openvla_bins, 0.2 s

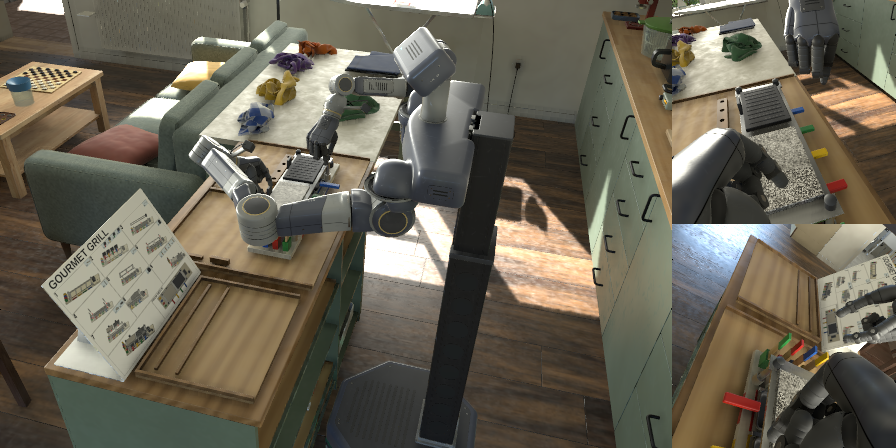R -33 -191 1872, -2 82 58, -51 49 -71, 0, tips 21 44 80, 18 45 123, 6 43 75, -10 40 66, -23 39 59. L -199 -101 1733, 47 75 47, -21 61 -77, 29, tips 15 -16 124, 15 -77 126, 7 -43 73, -10 -41 62, -22 -40 57. Base. Camera 1154, 3 -82 -58

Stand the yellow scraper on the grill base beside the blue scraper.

128 128 128 128 128 128 0 128 128 128 128 128 128 128 128 128 128 128 128 128 128 128 134 126 124 128 128 128 78 128 128 128 128 128 128 128 128 128 128 128 129 128 128 129 128 128 128
